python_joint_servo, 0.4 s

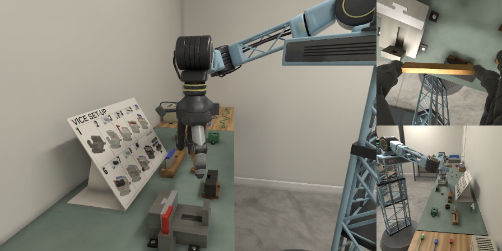R joints -17 109 85 114 -109 94 162, 221 548 154, 0 -1 -100, 87 -50 1, 114, tips 0 -71 176, 30 100 175, 0 66 178, -30 107 171. Torso joints 826. Base. Camera -218 911 401, 76 -59 -26, -61 -79 0
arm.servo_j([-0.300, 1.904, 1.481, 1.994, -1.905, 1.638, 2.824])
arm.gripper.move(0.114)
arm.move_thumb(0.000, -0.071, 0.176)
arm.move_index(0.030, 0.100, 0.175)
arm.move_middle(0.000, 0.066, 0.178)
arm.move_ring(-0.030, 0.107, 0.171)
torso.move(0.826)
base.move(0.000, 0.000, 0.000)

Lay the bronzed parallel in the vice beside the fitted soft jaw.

arm.servo_j([-0.486, 1.876, 1.453, 1.831, -1.895, 1.541, 2.954])
arm.gripper.move(0.099)
arm.move_thumb(0.000, -0.058, 0.177)
arm.move_index(0.030, 0.099, 0.175)
arm.move_middle(0.000, 0.046, 0.178)
arm.move_ring(-0.030, 0.108, 0.171)
torso.move(0.825)
